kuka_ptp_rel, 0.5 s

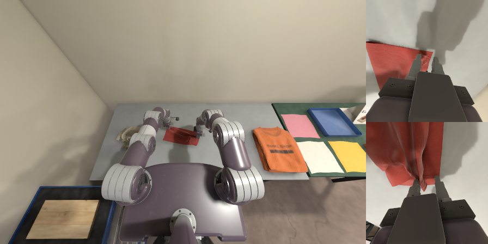R joints -7 80 33 44 0 24 -73, 490 -134 822, 0 0 -100, 99 -16 0, 40. L joints -7 109 -17 51 0 31 87, 578 129 829, 10 -1 -100, 98 -17 10, 30. Torso joints 921. Base. Head 0 57. Camera 14 0 1783, 54 0 -84, 0 -100 0

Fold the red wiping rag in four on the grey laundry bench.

R: PTP_REL {A1 0.52, A2 -3.75, A3 -0.29, A4 1.73, A5 -0.01, A6 2.28, A7 -0.51}
L: PTP_REL {A1 0.00, A2 -5.86, A3 0.34, A4 6.91, A5 0.12, A6 -1.90, A7 -0.09}
